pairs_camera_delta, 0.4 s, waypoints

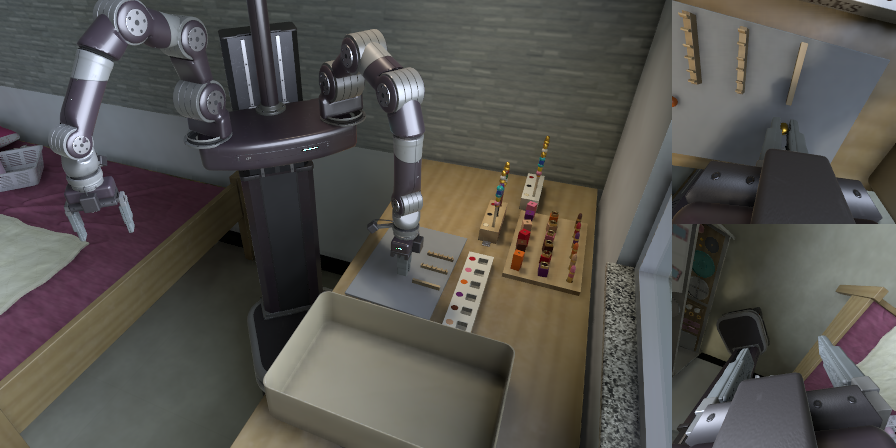R -527 13 1125, 4 80 59, -97 19 -18, 94. L 187 123 1350, 5 80 59, -42 55 -72, 12. Base. Camera 951, -4 -81 -59

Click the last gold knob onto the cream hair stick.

R: position x=+0 y=-1 z=+0 rotation rx=-0.1 ry=+0.0 rz=+0.0 | L: position x=+105 y=-125 z=-9 rotation rx=+0.1 ry=-0.1 rz=+0.1 grip=-12 | base forward=+0 left=+0 turn_left=+0.0
